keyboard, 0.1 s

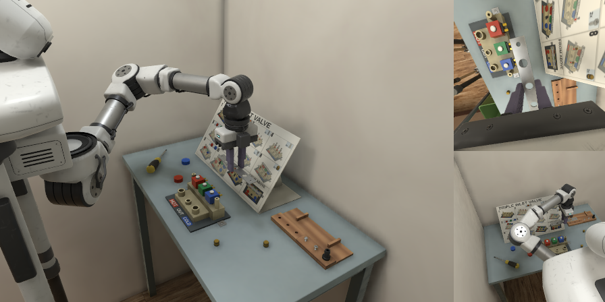R 31 476 810, 1 100 1, 86 -1 51, 24. Base. Camera 646, 1 47 88, 100 -1 0

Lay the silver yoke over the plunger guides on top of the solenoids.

> a20 f7 w9 x6
